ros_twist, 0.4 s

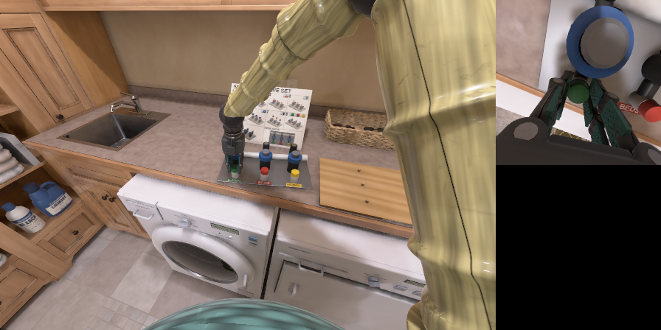R 702 117 64, -1 1 -100, -2 -100 -1, 28. Base. Camera 135 8 558, 76 7 -65, 10 -100 0

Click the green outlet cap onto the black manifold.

twist: {linear: {x: -0.001, y: 0.001, z: -0.015}, angular: {x: 0.00, y: 0.00, z: 0.00}}
gripper: {position: 0.000}
cmd_vel: {linear: {x: 0.000, y: 0.000}, angular: {z: 0.000}}
